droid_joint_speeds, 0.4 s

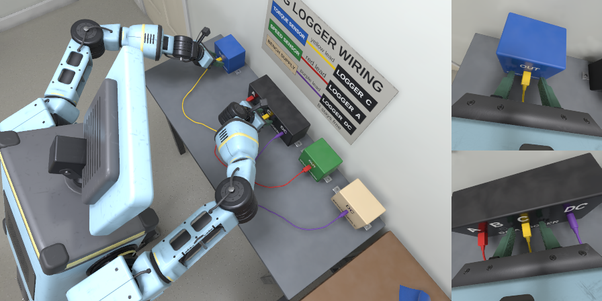R joints 128 -1 -111 66 -124 59 84, 716 34 856, 72 1 -70, 0 -100 -1, 50. L joints 131 51 -114 85 -115 40 50, 716 364 855, 68 -1 -73, -1 -100 0, 50. Torso joints 331. Base. Camera 278 -370 1836, 22 34 -91, 83 -55 0

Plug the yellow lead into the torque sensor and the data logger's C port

[0.28, 0.19, 0.13, 0.65, 0.05, 0.36, 0.24, 0.55, 0.28, 0.34, 0.09, 0.57, -0.01, 0.37, 0.05, 0.55, 0.000, 0.000, 0.000, 0.000]
